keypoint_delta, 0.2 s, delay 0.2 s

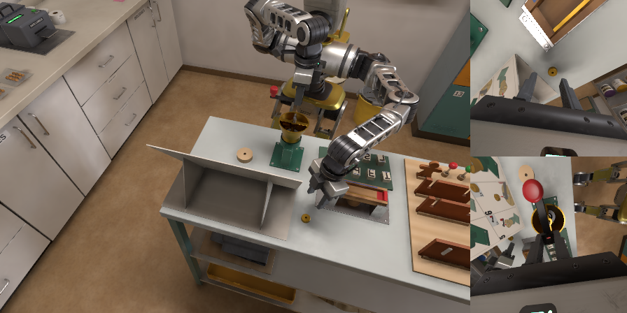R 182 560 676, 0 100 0, 29 0 96, 22. L 227 736 434, -13 99 -4, 35 1 -94, 46. Base. Camera 1713, -2 78 63, 100 2 0

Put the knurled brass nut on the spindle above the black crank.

R499505500507500519495500478 L489540474466498503505499511 B500500500
